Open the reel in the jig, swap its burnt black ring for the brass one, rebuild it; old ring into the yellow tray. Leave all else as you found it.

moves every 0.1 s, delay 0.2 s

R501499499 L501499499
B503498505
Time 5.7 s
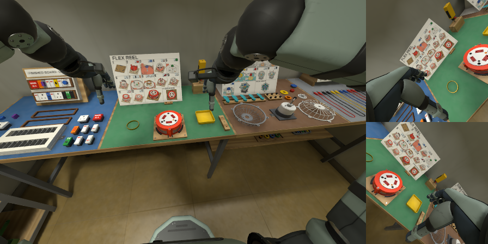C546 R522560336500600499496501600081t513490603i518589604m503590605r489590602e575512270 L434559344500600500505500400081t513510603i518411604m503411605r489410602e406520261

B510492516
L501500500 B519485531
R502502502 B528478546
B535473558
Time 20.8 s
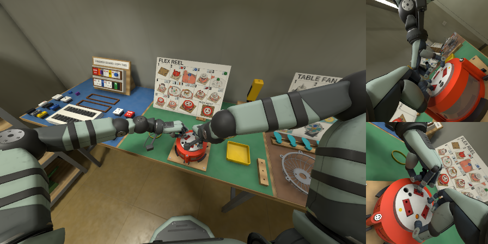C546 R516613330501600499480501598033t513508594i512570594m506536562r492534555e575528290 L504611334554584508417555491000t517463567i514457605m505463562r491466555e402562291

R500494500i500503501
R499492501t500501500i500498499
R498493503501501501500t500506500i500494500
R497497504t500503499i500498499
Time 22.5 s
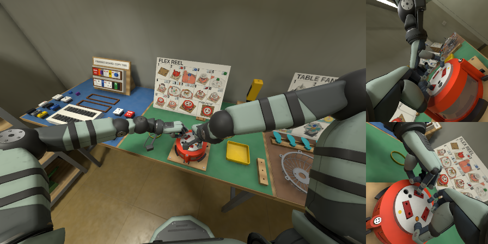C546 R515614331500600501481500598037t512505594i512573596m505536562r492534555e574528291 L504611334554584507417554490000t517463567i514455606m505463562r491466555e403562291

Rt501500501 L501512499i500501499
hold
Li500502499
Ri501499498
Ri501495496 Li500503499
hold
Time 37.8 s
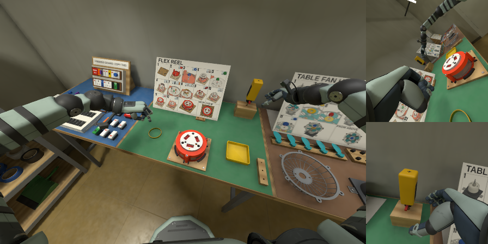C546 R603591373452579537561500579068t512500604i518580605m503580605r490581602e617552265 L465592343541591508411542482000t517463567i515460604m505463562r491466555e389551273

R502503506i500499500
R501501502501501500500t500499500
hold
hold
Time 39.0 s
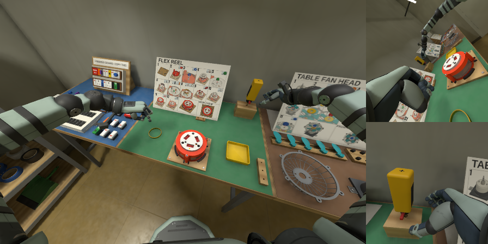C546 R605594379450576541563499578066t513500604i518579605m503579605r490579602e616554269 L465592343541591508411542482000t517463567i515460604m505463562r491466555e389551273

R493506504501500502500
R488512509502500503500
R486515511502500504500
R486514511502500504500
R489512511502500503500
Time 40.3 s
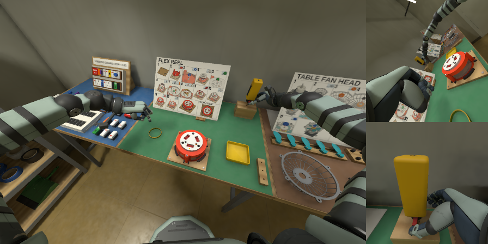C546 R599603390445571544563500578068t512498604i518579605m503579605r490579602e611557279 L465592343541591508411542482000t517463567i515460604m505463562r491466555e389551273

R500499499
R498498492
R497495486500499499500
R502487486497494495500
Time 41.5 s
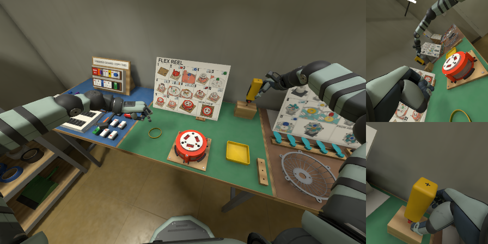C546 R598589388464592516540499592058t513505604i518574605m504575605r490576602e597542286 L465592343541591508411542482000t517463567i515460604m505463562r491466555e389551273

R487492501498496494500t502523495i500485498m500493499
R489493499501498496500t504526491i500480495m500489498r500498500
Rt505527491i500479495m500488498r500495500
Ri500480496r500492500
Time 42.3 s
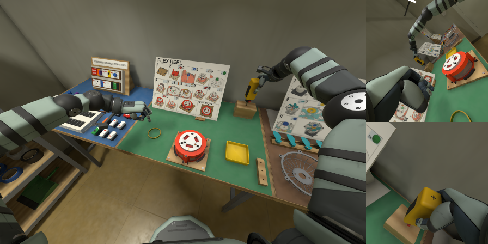C546 R594586389479598506533502594036t509518604i518566605m503567605r490561602e584539292 L464592342541591508411542482000t517463567i515460604m505463562r491466555e388551272

R492495498502503500500t509527491i499480496
R495496497502508501500
R497497496502510501500
R499498496502511501500t507521494i499485497m501493499
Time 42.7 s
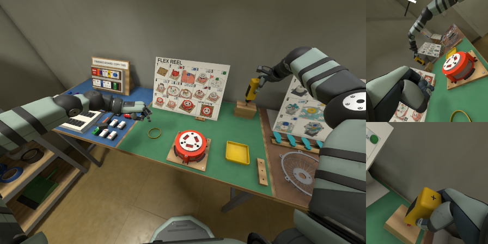C546 R595586389478597507537502593036t509517604i518566605m503567605r490560602e584539292 L464592342541591508411542482000t517463567i515460604m505463562r491466555e388551272

R500499496502511502500t502507499i500495500m500498500e503503502 L499500499
R502500497501511502500t499500500i500501500m500501500
R502500497501507501500t499500500r500501500
Rt499500500i500501500m500501500r500502500
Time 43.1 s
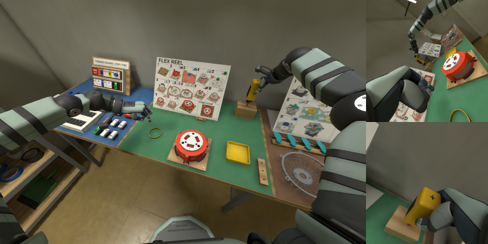C546 R596587388477596513552501586038t510516604i517566606m503567605r490560602e588539291 L465593343541591508411542482000t517463567i515460604m505463562r491466555e389551273

Ri500501500m500501500
Rt500498500i500503500m500503500r500504500
Rt501492499i500507499m500507500r500509500
Rt502488499i500510499m500510500r500512500
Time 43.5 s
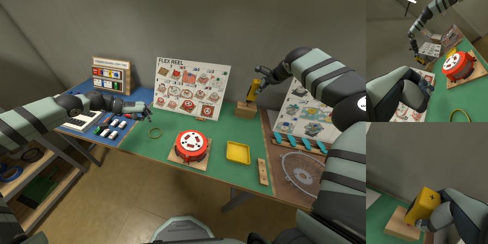C546 R597587388477596514555501583041t509515604i518568606m503569605r490562602e588539291 L465593343541591508411542482000t517463567i515460604m505463562r491466555e389551273

Rt502487500i500510500m500511500r500513500
Rt502491500i500507500r500510500
Ri500503500
Rt501498500i500499500m501500500
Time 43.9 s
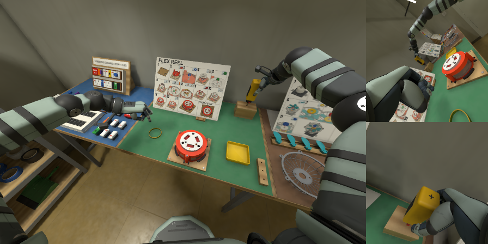C546 R597587388477596514555501583061t511504604i518578605m503578605r490574602e588539291 L465593343541591508411542482000t517463567i515460604m505463562r491466555e389551273

R499499499t501501500i500497500m501498500r500499500
R497498500499495499500t500503500i500498500m500499500r500499500
R495497501499490498500t500511501i500495501m500498500r500498500
R494496501500489498500t500502500i500498500m500497500
R494496501500489498500t500505500i500497500m500498500r500497500
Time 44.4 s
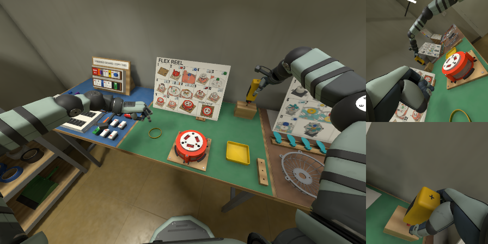C546 R597587388477597513553501585066t513501604i518578605m503580605r490578602e588539291 L465593343541591508411542482000t517463567i515460604m505463562r491466555e389551273

R494496501500488498500t501512499i500492500m500496500
R494497501499489498500t500501500i500499500m500498500
R496498501499493498500t500501500i500497500m500495500r500496500
R497499500500496499500t500501500i500496500m500495500r500495500
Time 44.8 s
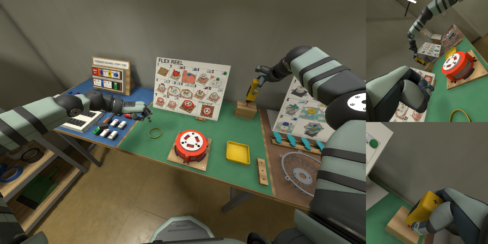C546 R594585390479597508537500593054t513509604i518574605m503578605r490576602e586539293 L465593343541591508411542482000t517463567i515460604m505463562r491466555e389551273

R499499498t500504500m500495500r500495500
Ri500495500m500495500r500495500
Rt500504500i500495500m500495500r500495500
Ri500495500m500495500r500495500
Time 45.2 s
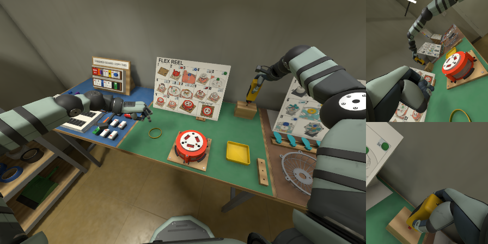C546 R593585390480598506530500595046t513512604i518569605m503572605r490571602e585539293 L465593343541591508411542482000t517463567i515460604m505463562r491466555e389551273

Rt500499500i500499500m500495500r500495500
Rm500495500r500495500
Ri500501500m500495500r499500500
Rt500505500i500497500m500499500r500499500
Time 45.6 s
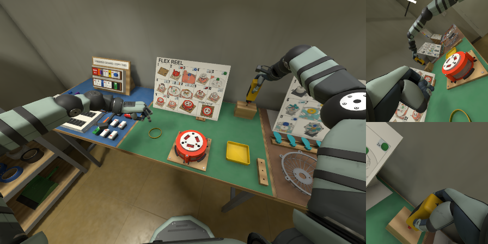C546 R593585390479598506530500595040t513513605i518565606m503566605r490565602e585539293 L465593343541591508411542482000t517463567i515460604m505463562r491466555e389551273

Rt501518497i500490498m500497499r500498500
Rt502529493i500484497m500493498r500496499
R500498498t503536487i499479494m500489497r500494499
R500491498t505545478i499472490m500485495r500492498
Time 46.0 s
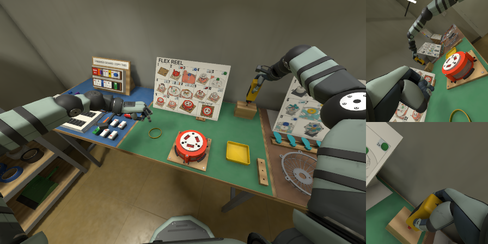C546 R593585390480598506530500595038t513514604i518564605m503565605r489565602e585539293 L465593343541591508411542482000t517463567i515460604m505463562r491466555e389551273

R500482498t505546477i499471490
R499470498t506548474i500468488m501482494r501492498
R499461498t505547474
R499457498
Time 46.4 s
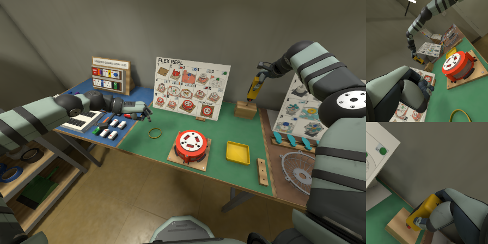C546 R593580390479598506531501595035t514516604i516564605m502564605r489563602e583539293 L465593343541591508411542482000t517463567i515460604m505463562r491466555e389551273

R495459496
R479470487500499500500
R463481478500498501500t501547474r501494499e499473482
R452489471500497500500
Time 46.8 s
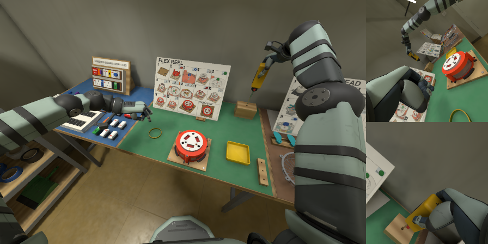C546 R592563390480598506530500595034t517516604i513564605m502563605r489561601e573538298 L465593342541591508411542482000t517463567i515460604m505463562r491466555e389551273

R447494468499497499500
R446496469499497500500t500547474i504467488
R446498471500497501500
R446499472500497501500
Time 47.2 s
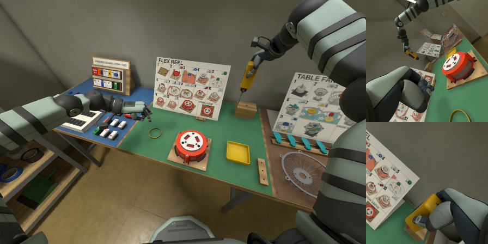C546 R570560379479598505527501596034t517516605i513564605m502563605r489561602e578526287 L465592343541591508411542482000t517463567i515460604m505463562r491466555e389551273

R447498472t499547474
R447497471499497500500
R446497470499497500500
R448498471500497501500
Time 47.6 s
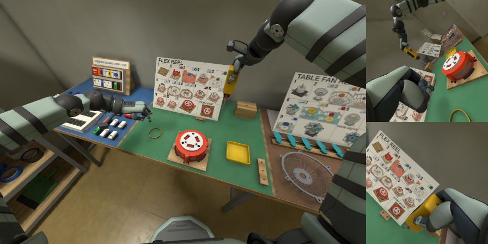C546 R547560368478597504523501597035t514516604i513564605m502563605r489562602e580521280 L465593343541591508411542482000t517463567i515460604m505463562r491466555e389551273

R448498472500497501500
R448498472499497501500e478494503
R448498472499497501500
R448499473
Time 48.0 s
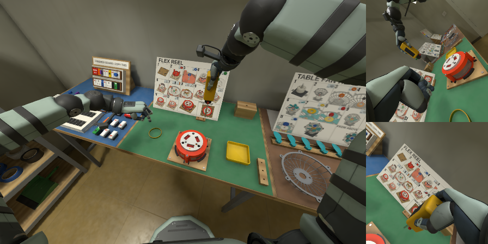C546 R523559356477597503519502598035t511515604i513563605m502563605r489563602e574517279 L465593343541591508411542482000t517463567i515460604m505463562r491466555e389551273

R451501473500498500500
R463508479500498500500
R478515487500498501500
R492515494
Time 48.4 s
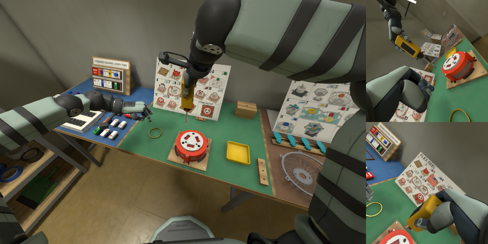C546 R501560345476597502515502599035t510515604i514563605m502563605r489563602e563514279 L465593343541591508411542482000t517463567i515460604m505463562r491466555e390551273

R500510498
R501504499
hold
R500499498i503469488r500493499
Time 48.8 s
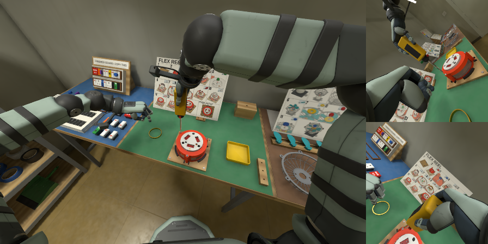C546 R497566343475597501514502599035t510515604i514563605m502563605r489563602e560515280 L465593343541591508411542482000t517463567i515460604m505463562r491466555e390551273

hold
Ri501470489
Rt507549474i498473490
Rt510549475i495476492r499491498
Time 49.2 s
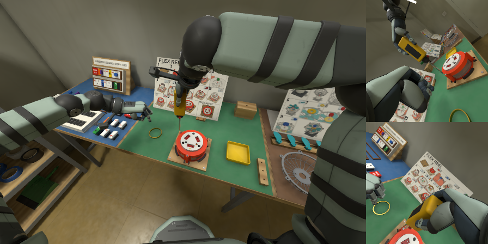C546 R497566343475597501514502599035t508515604i519562605m503563605r489564602e560515281 L465593343541591508411542482000t517463567i515460604m505463562r491466555e390551273

Rt513549475i492482494
R503498498t515549475i495478492
Ri496476491
Ri496473490
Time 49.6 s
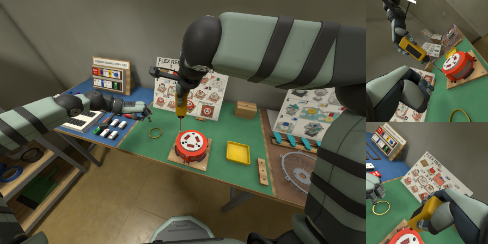C546 R497566343475597501514503599034t506515604i521561606m502564605r487565602e560515281 L465593343541591508411542482000t517463567i515460604m505463562r491466555e390551273

R502499499
hold
hold
R499503499501499499500t510548474
R498506499501498498500
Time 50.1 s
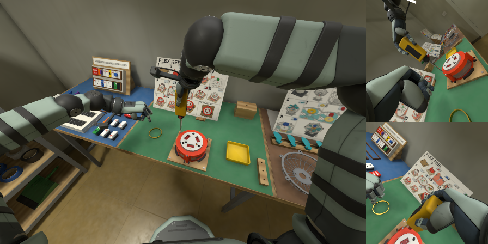C546 R497566343475597501514503599034t510516604i523561606m502564605r487564602e561515281 L465593343541591508411542482000t517463567i515460604m505463562r491466555e390551273

R498504499
R500501499t509548474i494472489r502492499
R501501498
R502503498
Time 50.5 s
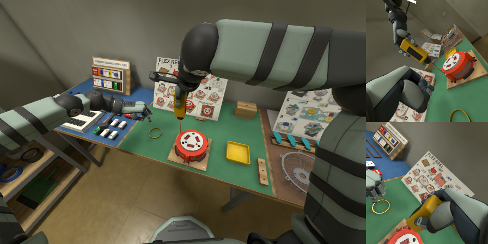C546 R496568343477597501513502599034t512516604i523562606m502563605r488563602e560516281 L465593343541591508411542482000t517463567i515460604m505463562r491466555e390551273

R502506499i497469488r501493499
R502508499
R501506499
Rt501548474i503468488r501496499
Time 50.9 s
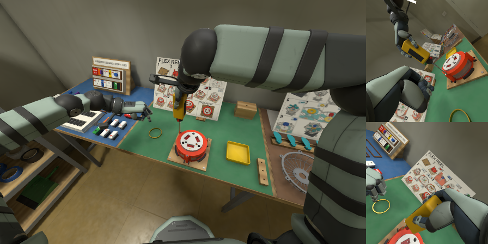C546 R496570343477597501513502599034t517516604i517564606m502562605r489559602e560516282 L465593343541591508411542482000t517463567i515460604m505463562r491466555e390551273

hold
Rt498548474r500496499
hold
R501502499t498545474i496479491m503481493r501493498
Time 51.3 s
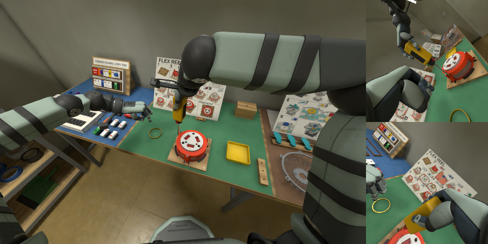C546 R496572343477597501513502599033t520516604i519563606m502561605r489557602e561517283 L465593343541591508411542482000t517463567i515460604m505463562r491466555e390551273

R501506499
R502505499
Rt500545475i497480492r502491497
hold
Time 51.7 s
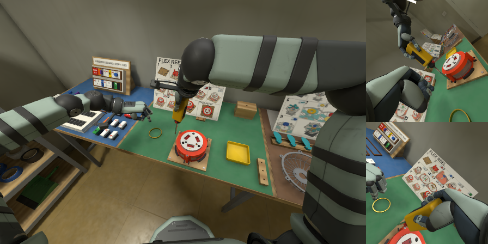C546 R496574343477597501513502599029t516519604i520555604m501564605r488560603e561517283 L465593343541591508411542482000t517463567i515460604m505463562r491466555e390551273

R501498498
hold
R501493498
R501487498m503478492
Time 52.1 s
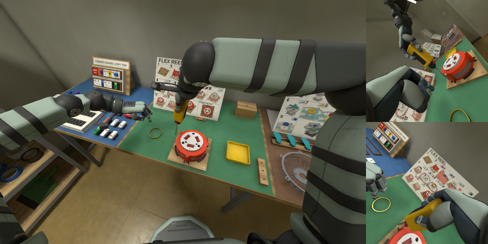C546 R496575343477597501513502599029t513519604i519555604m501565605r488562603e561517283 L465593343541591508411542482000t517463567i515460604m505463562r491466555e390551273

R501485499
R501487499
R502490499
R502493498
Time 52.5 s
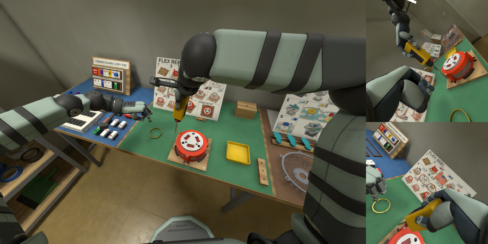C546 R496571343477597501513501599029t513519604i519555604m501565605r488562603e560516282 L465593343541591508411542482000t517463567i515460604m505463562r491466555e390551273

R501494498
R501494499
R501494499
R502495499
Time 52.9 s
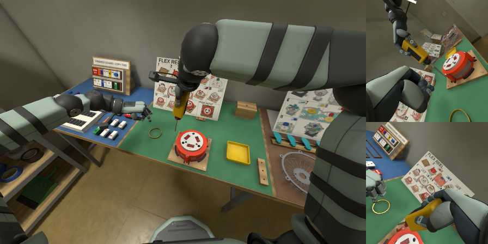C546 R496568343477597501513502599029t513519604i519555604m501565605r488562603e560515281 L465593343541591508411542482000t517463567i515460604m505463562r491466555e390551273

R502496499
hold
R501498498
hold
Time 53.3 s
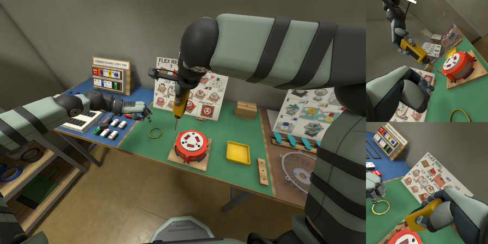C546 R496566344477597501513502599029t513519604i519555604m501565605r488562603e560515280 L465593343541591508411542482000t517463567i515460604m505463562r491466555e390551273

hold
hold
R500500498501495497500e499503504
R499501498502490493500m503477491
R499501497502489492500
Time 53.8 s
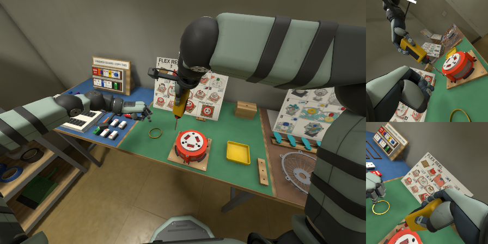C546 R496566343477597501513502599029t513519604i519555604m501565605r488562603e560515280 L465593343541591508411542482000t517463567i515460604m505463562r491466555e390551273

R499501497502489492500
R499501496501488492500
R499501497501489493500
R500500498501494496500
